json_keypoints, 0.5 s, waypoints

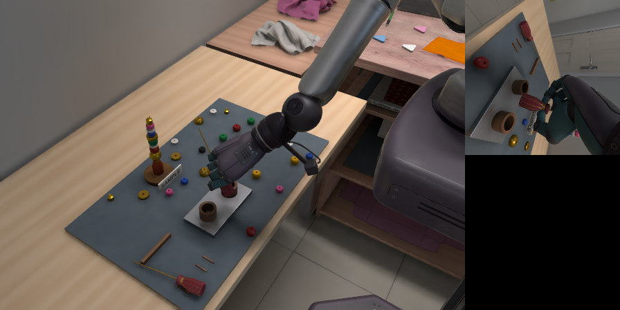R 465 96 865, 63 -4 -78, 6 100 0, 4, tips 18 33 106, 18 60 108, 6 44 64, -10 43 57, -21 41 52. Base. Camera 60 566 1512, 45 -58 -68, -79 -61 -1
{"arm": {"points": [389.8, 100.3, 958.4, 464.6, 83.6, 865.2, 466.1, 107.8, 865.2], "thumb": [17.8, 32.8, 106.2], "index": [18.5, 59.6, 107.5], "middle": [6.1, 44.4, 63.8], "ring": [-9.9, 42.7, 56.5], "little": [-21.5, 41.2, 51.7]}, "base": [0.0, 0.0, 0.000]}

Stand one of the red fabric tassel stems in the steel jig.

{"arm": {"points": [371.0, 69.9, 926.0, 476.1, 49.0, 871.0, 478.2, 68.9, 871.0], "thumb": [17.8, 34.9, 105.0], "index": [18.3, 56.6, 106.3], "middle": [6.1, 44.5, 63.8], "ring": [-10.1, 42.9, 56.3], "little": [-20.6, 40.4, 52.4]}, "base": [0.0, 0.2, 0.000]}
